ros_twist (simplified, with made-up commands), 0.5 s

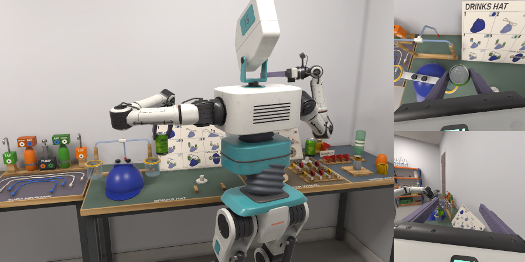R 350 -234 551, 58 81 -7, 81 -58 -7, 128. L 479 288 251, 51 -1 -86, 0 -100 1, 65. Base. Camera -1049 713 693, 89 -37 -26, -38 -92 -1

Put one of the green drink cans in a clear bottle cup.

right_twist: {linear: {x: 0.000, y: 0.000, z: 0.000}, angular: {x: 0.00, y: 0.00, z: 0.00}}
right_gripper: {position: 0.128}
left_twist: {linear: {x: 0.027, y: 0.272, z: 0.036}, angular: {x: 0.00, y: 0.00, z: 0.47}}
left_gripper: {position: 0.057}
cmd_vel: {linear: {x: 0.000, y: 0.000}, angular: {z: 0.000}}
